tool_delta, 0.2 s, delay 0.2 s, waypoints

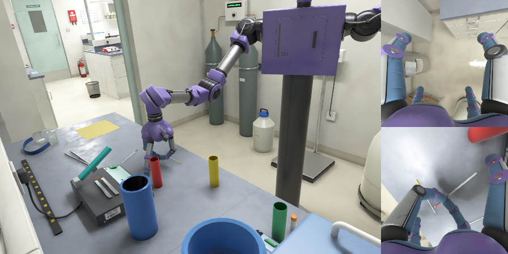R -170 559 953, 0 100 0, -94 0 34, 0, tips 0 -8 163, 123 0 173, 0 8 163, -124 0 172. L 710 157 756, -5 83 -56, -100 0 10, 195, tips 0 110 179, 110 0 179, 0 -110 179, -110 0 179. Camera 587, -3 40 91, 100 8 0

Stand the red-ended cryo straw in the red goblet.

R500500486500500500501t500503497i498500501m500495497r502500501 L500500500
